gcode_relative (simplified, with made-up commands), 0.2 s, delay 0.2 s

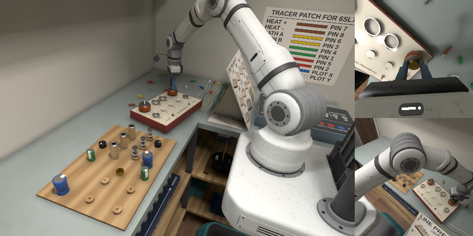R 560 -415 94, 0 0 -100, 54 -84 0, 31. Base. Camera 174 556 537, 29 -80 -52, -93 -37 6

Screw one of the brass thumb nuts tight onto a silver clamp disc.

G91 G1 X0.0 Y-0.1 Z-0.4 A0.0 B0.0 C24.2 S31.3
